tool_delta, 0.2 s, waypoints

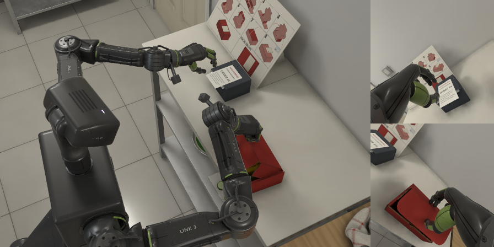R 159 1234 864, 6 100 -6, 87 -2 50, 42, tips 15 19 124, 24 77 126, 6 75 125, -10 41 65, -21 39 59. L 55 1232 1181, 48 85 23, -76 53 -37, 26, tips 15 -26 124, 24 -67 126, 7 -67 125, -10 -40 66, -21 -39 59. Base. Camera 2244, -2 80 60, 100 2 0

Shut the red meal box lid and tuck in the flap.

R502494515482500501499t500500500i500498499m500499500r500500499l500500500 L500500499500500500499t500500500i500500500m500501500r500500500l500500500 B500500500
